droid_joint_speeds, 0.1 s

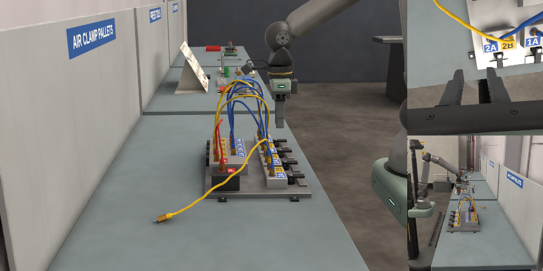R joints 1 5 3 119 0 58 6, 425 20 223, -2 1 -100, -6 -100 -1, 32. Torso joints 486. Base. Camera 587 1189 552, 3 -95 -30, -100 -3 -2

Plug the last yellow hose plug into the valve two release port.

[-0.15, 0.59, -0.02, -0.77, 0.29, 0.63, 1.21, 0.71, 0.000, 0.000, 0.000, 0.00]
